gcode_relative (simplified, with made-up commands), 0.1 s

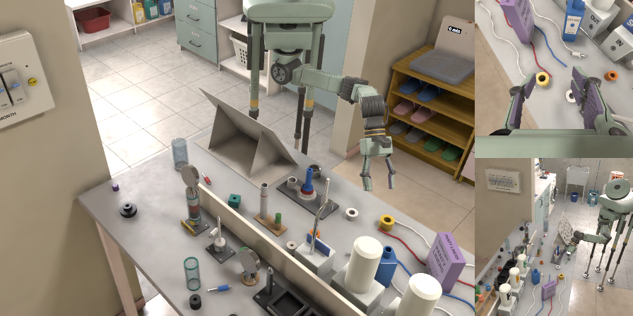R 984 232 1039, 65 9 -75, 14 -99 1, 64. Base. Camera 1954 -187 1944, -77 -2 -64, -2 100 -1

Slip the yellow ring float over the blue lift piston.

G91 G1 X6.3 Y10.4 Z-16.1 A0.1 B-0.3 C0.4 S64.1
